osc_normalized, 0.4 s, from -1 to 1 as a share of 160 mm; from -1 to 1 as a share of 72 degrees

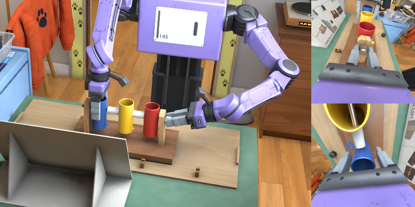R 558 -221 127, 0 0 -100, 100 -5 0, 74. L 568 20 132, -4 -93 -38, -100 4 0, 27. Base. Camera 1998 94 1066, -85 -7 -52, -13 99 7

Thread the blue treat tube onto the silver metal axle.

[0.000, 0.000, 0.000, 0.000, 0.000, 0.000, -0.58, 0.000, 0.000, 0.000, 0.000, 0.000, -0.005, 0.19, 0.000, 0.000, 0.000]
